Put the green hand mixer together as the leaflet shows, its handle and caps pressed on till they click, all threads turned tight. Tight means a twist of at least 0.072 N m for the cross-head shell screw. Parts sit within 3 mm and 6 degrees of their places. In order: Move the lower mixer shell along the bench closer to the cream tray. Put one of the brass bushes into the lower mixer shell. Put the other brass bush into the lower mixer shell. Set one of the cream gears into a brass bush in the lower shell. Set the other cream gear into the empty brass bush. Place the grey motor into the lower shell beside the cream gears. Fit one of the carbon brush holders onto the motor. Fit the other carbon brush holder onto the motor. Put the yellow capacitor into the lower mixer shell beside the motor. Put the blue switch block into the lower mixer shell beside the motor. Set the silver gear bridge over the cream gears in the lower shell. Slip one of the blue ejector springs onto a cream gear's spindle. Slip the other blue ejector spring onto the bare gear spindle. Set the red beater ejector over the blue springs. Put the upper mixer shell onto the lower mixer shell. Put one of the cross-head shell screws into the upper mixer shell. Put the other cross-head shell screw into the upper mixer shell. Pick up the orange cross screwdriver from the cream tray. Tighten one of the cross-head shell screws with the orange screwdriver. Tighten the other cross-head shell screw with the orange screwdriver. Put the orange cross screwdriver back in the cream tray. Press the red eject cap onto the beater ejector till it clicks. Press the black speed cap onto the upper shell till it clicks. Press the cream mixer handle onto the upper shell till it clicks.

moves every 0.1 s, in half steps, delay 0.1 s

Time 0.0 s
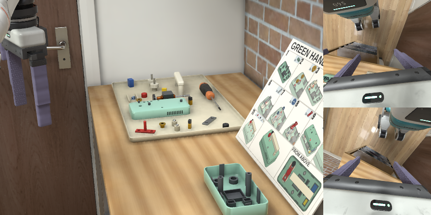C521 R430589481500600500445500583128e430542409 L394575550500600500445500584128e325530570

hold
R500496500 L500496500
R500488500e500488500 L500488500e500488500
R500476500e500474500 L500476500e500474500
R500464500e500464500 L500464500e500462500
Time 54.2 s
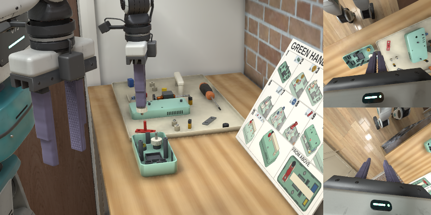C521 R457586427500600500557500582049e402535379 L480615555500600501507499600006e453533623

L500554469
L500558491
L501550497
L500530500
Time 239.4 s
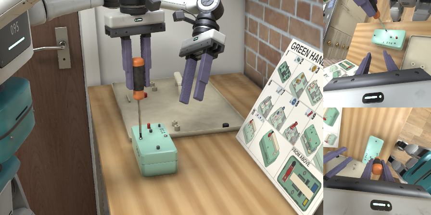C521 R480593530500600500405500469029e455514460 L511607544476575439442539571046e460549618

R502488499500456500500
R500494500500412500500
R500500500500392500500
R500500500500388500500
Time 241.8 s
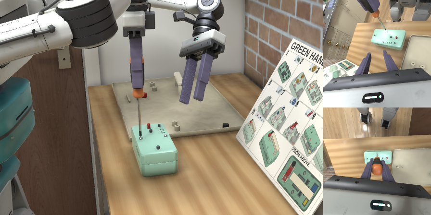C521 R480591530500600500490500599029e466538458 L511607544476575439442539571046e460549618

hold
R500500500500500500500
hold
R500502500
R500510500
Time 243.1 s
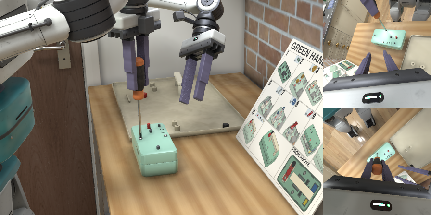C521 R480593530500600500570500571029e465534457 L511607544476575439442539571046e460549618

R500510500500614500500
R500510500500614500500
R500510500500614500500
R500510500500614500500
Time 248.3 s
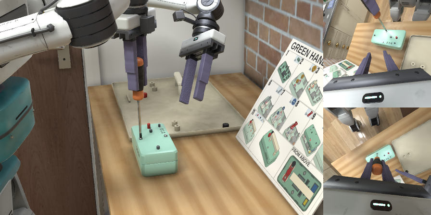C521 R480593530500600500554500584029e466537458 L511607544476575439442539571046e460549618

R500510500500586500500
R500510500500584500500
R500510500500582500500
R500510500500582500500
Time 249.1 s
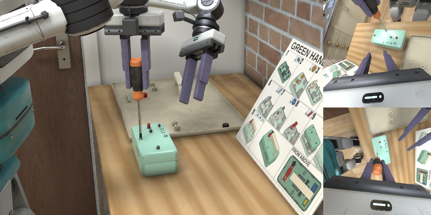C521 R480593530500600500596500474029e464532457 L511607544476575439442539571046e460549618

R500510500500584500500
R501510502500586500500
R503510501500586500500
R502510499500582500500
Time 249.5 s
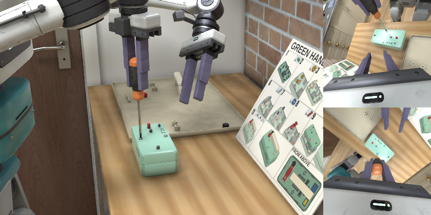C521 R480593530500600500564500423029e463529457 L511607544476575439442539571046e460549618

R500500500500486500500
hold
hold
hold
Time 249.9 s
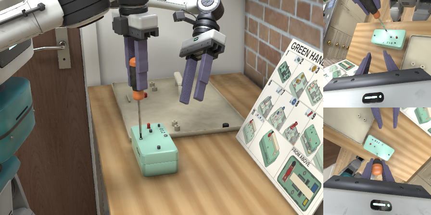C521 R480593530500600500556500417029e463529457 L511608544476575439442539571046e460549618

hold
R500480500
R501462502500496500500
R503478507502480490500
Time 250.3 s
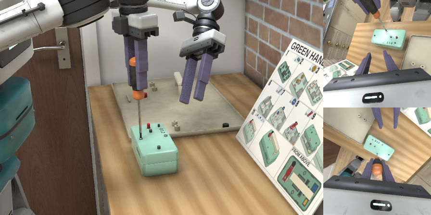C521 R480591530500600500556500417029e463528457 L511607544476575439442539571046e460549618

R507510514503462479500
R511528519505444469500
R511534523505432464500
R512534525499430461500
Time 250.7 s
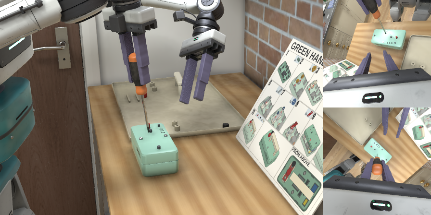C521 R481591533514599504576492435029e462527456 L511607544476575439442539571046e460549618

R514534524493430459500
R520540519488430457500
R529546515482432458500
R546542507478436455500
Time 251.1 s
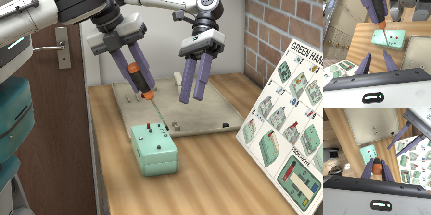C521 R484598538541590514591461483029e463527454 L511607544476575439442540571046e460549618

R553532499476440451500e499496494
R556530493473442449500e497494499
R559530494468446447500
R555524498467452449500
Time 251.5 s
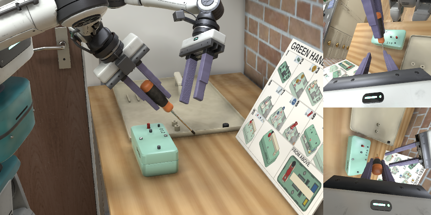C521 R496606538562574523567433532029e463527454 L511607544476575439442539571046e460549618

R546512502471460454500
R535492512482476471500
R524478522491490486500
R519468526
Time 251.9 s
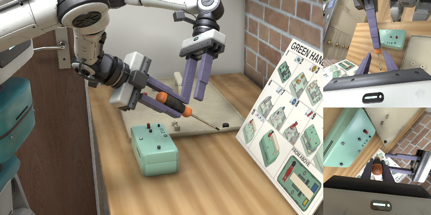C521 R506609539576558530530428562029e463528457 L511607544476575439442539571046e460549618

R513468527 L500500500500500500460
R506478517 L500500500500500500460
L500500500500500500460
L500500500500500500460
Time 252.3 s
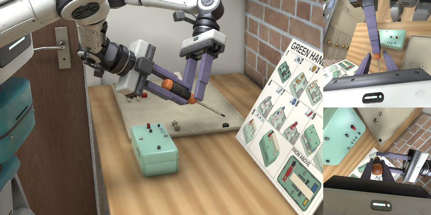C521 R509604544577557530528428563029e462525460 L511607544476575439442539571043e460549618

R500500500 L500500500500500500473
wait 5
R500500500500498500520
hold
hold
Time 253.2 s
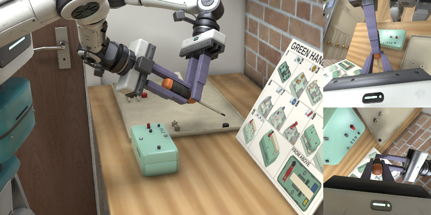C521 R509603544577557531528428563029e462525460 L511607544476576439442539571026e460549618

R500500500500500500500
hold
hold
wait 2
R478484491
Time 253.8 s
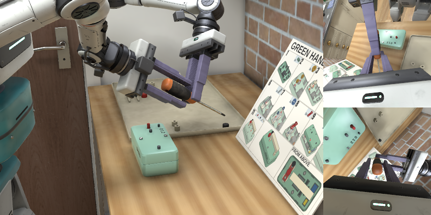C521 R509603544577557531528428563049e462525460 L511607544476576439442539571026e460549618

R453466481e484462485
R436452473
R431452462499500503500 L500500504501502497500
R442468430494500512500 L507504528501514488500
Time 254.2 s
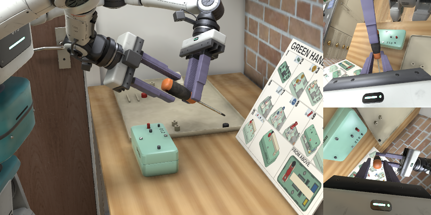C521 R500597541577556531528428563049e459519457 L511607544476575439442539571026e460549618

R456484399490500520500 L511508555505528478500
R460492386486498527500e456464381 L515514582507540468500
R460496381485498529500e444472376 L522516600508550461500
R461496379485498529500e435484376 L524516613509556458500
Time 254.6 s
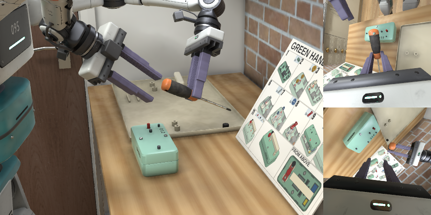C521 R489592521568568528536436568049e451510437 L514609555477581446464545582026e459549620

R461496379487500528500e428498379 L525518617510560457500
R460494377487500528500e425512385 L525518617514562460500
R460494377485498529500e424528393 L525518617516564464500
R459494380485498529500e424538403 L525516617515566466500
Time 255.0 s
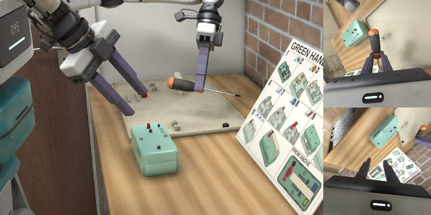C521 R480591495552583521547451574049e436510410 L519613580483590461517542589026e457549623

R459496380486498531500e425546414 L525518617516568468500
R459494378486498531500e428552426 L526518618517568472500
R459492378487498528500e433552439 L525516617519568475500
R459492378487498528500e439550452 L525516617521570479500
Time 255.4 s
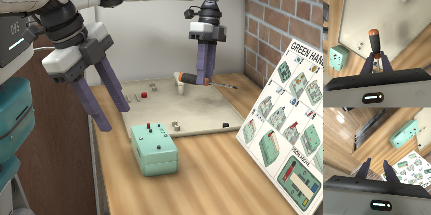C521 R471589469533593514554469579049e419520391 L525617606490597478566523571026e456549623

R458492376486498531500e447548464 L526518614523570482500
R459492380485498529500e456544473 L524528600520562486500
R461492388486498527500e465540479 L520538579516552488500
R468492407489500523500e476526487 L514554547509530491500
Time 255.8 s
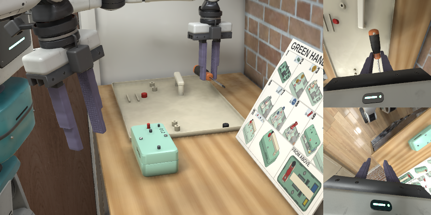C521 R462587443513599506556488582049e406532381 L530621630496600495595505531026e458551622

R478494431491500518500 L508566521505510496500
R488498461 L504562505
R495500485495500504500 L502548499
L499532498
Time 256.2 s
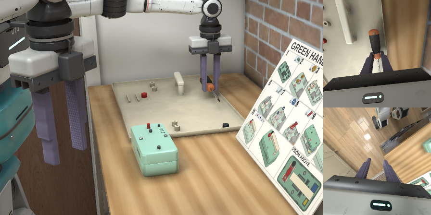C521 R457586428501600501557499582049e402537379 L532634637500600500598500518026e459557621

R500500500 L500522500499500498515
L500510500
hold
hold
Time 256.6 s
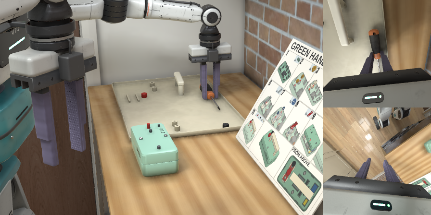C521 R457586427500600500557500582049e403536379 L531640637500600500598500518026e459560621

L500500500
hold
hold
hold
L500474500
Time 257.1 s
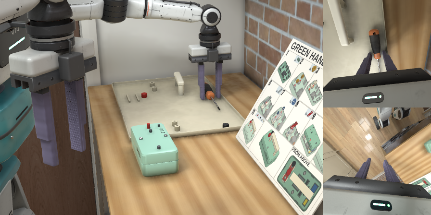C521 R457586427500600500557501582049e403536379 L531639637501600500598499518041e459560621

L500446500
L500428500
L496424500501498502500e495458504
L481432502501484502500
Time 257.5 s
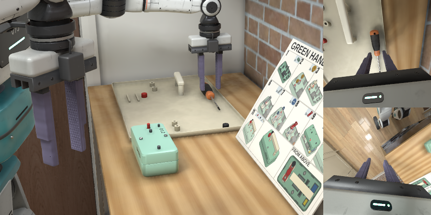C521 R457586427500600500557501582049e403536379 L531630637501600500598499518041e458555622

L462448509500464500500
L439472516498444501500
L422490518498430501500
L416498519498422501500
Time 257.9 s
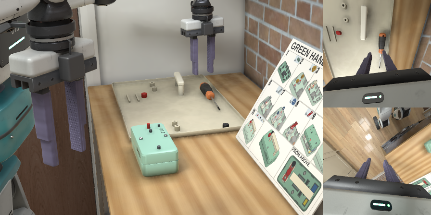C521 R457586427500600500557501582049e403536379 L524618639500600500591500542041e449548631

L416500519498420501497e413498553
L415500517498420501500
L413500518498422501500
L414500519499422503500
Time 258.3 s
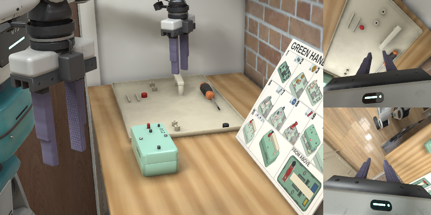C521 R457586427500600500557500582049e403536379 L505618643501600500551499586041e429548644

L417502520499422503492
L426508516499428503500
L437514513498440501500
L462528509498466501500
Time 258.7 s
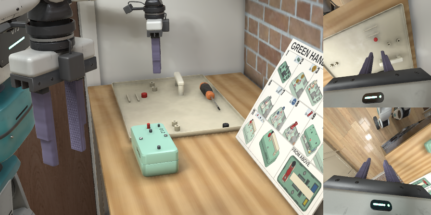C521 R457586427500600500557500582049e403536379 L487619647501600500496500600030e412553650

L486536503501488502500
L497526499501498502500
L500510500
hold
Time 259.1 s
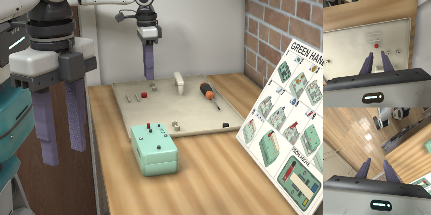C521 R457586427500600500557501582049e403536379 L482625648500600500480500598030e407555651

hold
hold
L502500499
hold
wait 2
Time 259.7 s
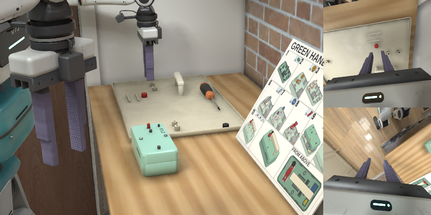C521 R457586427500600500557500582049e403536379 L482625648500600500481500598030e407555651

L490520498
L482538495
L478546495
L479546494
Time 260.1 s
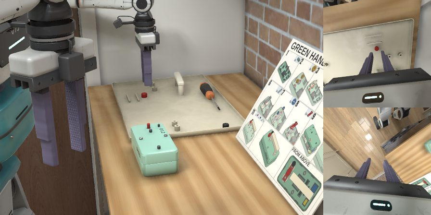C521 R457586427500600500557500582049e403536379 L480630647500600500481500598030e405556651

L488542497
L495534498
L500518500
L500506500
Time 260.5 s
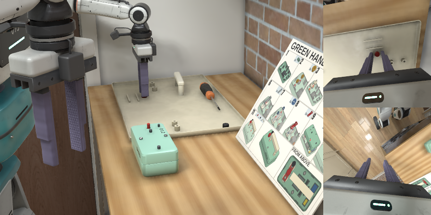C521 R457586427500600500557500582049e403536379 L477639647500600500480500598030e403557651

hold
L500500500500500500470
hold
hold
hold
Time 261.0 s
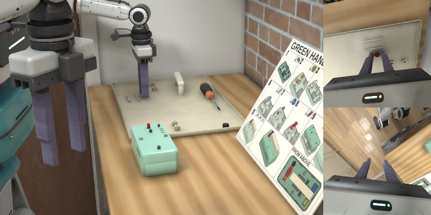C521 R457586427500600500557500582049e403536379 L477639647500600500480500598021e403557651

hold
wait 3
L500470500
L500440500
L500422500
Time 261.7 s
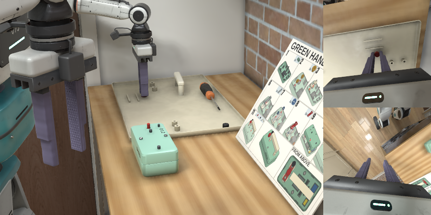C521 R457586427500600500557501582049e403536379 L477637647500600500481500598019e403557651

L500418496
L503424474
L505438446
L507464414
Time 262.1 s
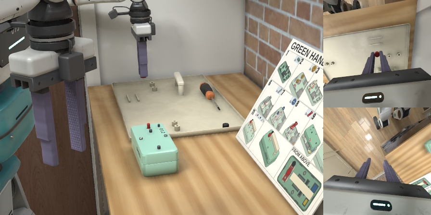C521 R457586427500600500557501582049e403536379 L477619645501600500481500598019e402556651

L507490390
L509500380498500501500
Re500502500 L510502379e551480491
L510500379e560474486
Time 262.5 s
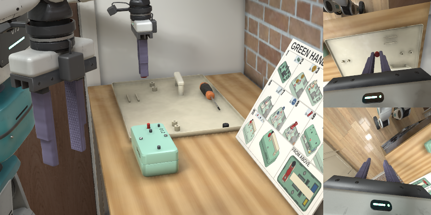C521 R457586427500600499557501582049e403536379 L479615623500600501480499598019e410554650

L509498380e565474482
L508502378e575472472
L509502380e579472466
L509500380e585470455
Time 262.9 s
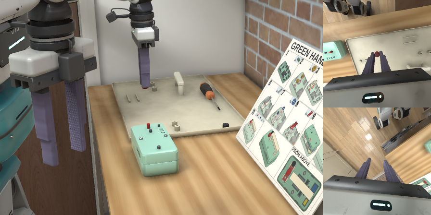C521 R457586427500600499557501582049e403536379 L481615596500600501480499598019e425548646

L510500379e586474447
L510500379e584476439
L509500380e581476429
L509500387e574480424
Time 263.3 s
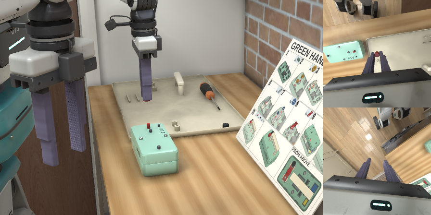C521 R457586427500600499557501582049e403536379 L483615570500600501481499598019e444542633

L509502395e565490424
L506518430e542500449
L503532465
L502524490
